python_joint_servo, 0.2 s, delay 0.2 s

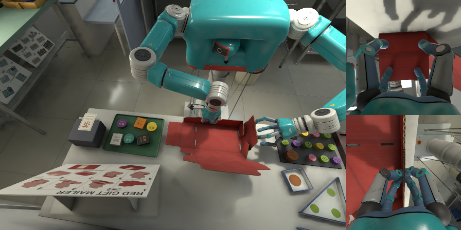R joints 88 37 -82 100 -85 82 125, 412 -85 56, -10 -1 -99, -70 72 6, 0, tips 0 -6 120, 8 0 121, 0 8 121, -8 0 120. L joints 61 60 -63 98 -58 48 73, 479 126 82, 1 -79 -61, 74 42 -52, 78, tips 0 46 123, 45 0 124, 0 -45 123, -46 0 123. Torso joints 381. Base. Camera 815 -180 732, -52 -9 -85, -11 99 -4
right.servo_j([1.529, 0.651, -1.423, 1.740, -1.480, 1.437, 2.173])
right.gripper.move(0.000)
right.move_thumb(0.000, -0.006, 0.120)
right.move_index(0.008, 0.000, 0.121)
right.move_middle(0.000, 0.008, 0.121)
right.move_ring(-0.008, 0.000, 0.120)
left.servo_j([1.068, 1.041, -1.105, 1.711, -1.017, 0.832, 1.273])
left.gripper.move(0.078)
left.move_thumb(0.000, 0.046, 0.123)
left.move_index(0.045, 0.000, 0.124)
left.move_middle(0.000, -0.045, 0.123)
left.move_ring(-0.046, 0.000, 0.123)
torso.move(0.381)
base.move(0.000, 0.000, 0.000)

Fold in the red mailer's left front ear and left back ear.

right.servo_j([1.523, 0.646, -1.427, 1.734, -1.481, 1.432, 2.168])
right.move_thumb(0.000, 0.018, 0.100)
right.move_index(-0.026, 0.000, 0.088)
right.move_middle(0.000, -0.026, 0.087)
right.move_ring(0.025, 0.002, 0.088)
left.servo_j([1.071, 1.003, -1.104, 1.706, -1.017, 0.806, 1.286])
left.move_index(0.045, 0.000, 0.123)
left.move_middle(0.000, -0.045, 0.124)
left.move_ring(-0.047, 0.000, 0.123)
